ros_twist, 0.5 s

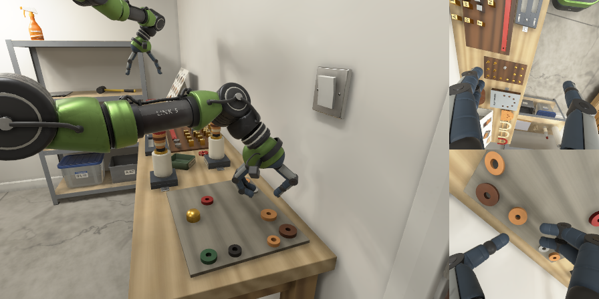R 679 -160 63, 14 8 -99, -76 65 -5, 44, tips 0 -31 129, 12 31 131, -12 30 130. L 534 707 297, 0 0 -100, -100 0 0, 126, tips 0 75 145, 12 -74 147, -12 -74 147. Base. Camera 385 -601 383, 37 86 -36, 92 -40 0

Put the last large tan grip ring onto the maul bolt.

right_twist: {linear: {x: 0.007, y: -0.008, z: -0.024}, angular: {x: -0.01, y: 0.00, z: -0.01}}
right_gripper: {position: 0.044}
right_thumb: {thumb_x: 0.000, thumb_y: 0.000, thumb_z: 0.000}
right_index: {index_x: 0.000, index_y: 0.000, index_z: 0.000}
right_middle: {middle_x: 0.000, middle_y: 0.000, middle_z: 0.000}
left_twist: {linear: {x: 0.000, y: 0.000, z: 0.000}, angular: {x: 0.00, y: 0.00, z: 0.00}}
left_gripper: {position: 0.126}
left_thumb: {thumb_x: 0.000, thumb_y: 0.000, thumb_z: 0.000}
left_index: {index_x: 0.000, index_y: 0.000, index_z: 0.000}
left_middle: {middle_x: 0.000, middle_y: 0.000, middle_z: 0.000}
cmd_vel: {linear: {x: 0.000, y: 0.000}, angular: {z: 0.000}}
